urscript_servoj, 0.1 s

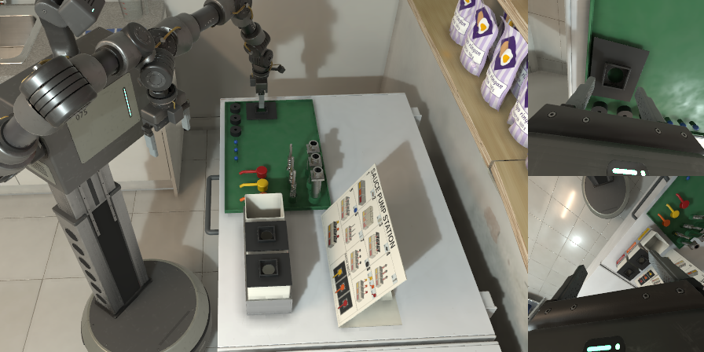R joints 136 -4 -88 113 -67 41 -144, 313 49 542, 0 0 -100, 0 100 0, 110. L joints 52 92 -136 72 -6 20 -56, 80 772 78, 1 -1 -100, 62 -79 1, 72. Torso joints 943. Base. Camera 1050 -587 1434, -39 55 -74, 82 58 0
servoj([2.3695, -0.0687, -1.5330, 1.9655, -1.1703, 0.7084, -2.5131]) # right
rq_move(0) # right
servoj([0.9097, 1.6141, -2.3751, 1.2559, -0.1043, 0.3476, -0.9719]) # left
rq_move(89) # left
set_torso([0.943])
set_base([0.000, 0.000, 0.0000])

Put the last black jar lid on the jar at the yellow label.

servoj([2.3696, -0.0696, -1.5338, 1.9634, -1.1706, 0.7091, -2.5148]) # right
servoj([0.9118, 1.6155, -2.3728, 1.2609, -0.1089, 0.3396, -0.9722]) # left
set_base([0.000, 0.000, 0.0004])
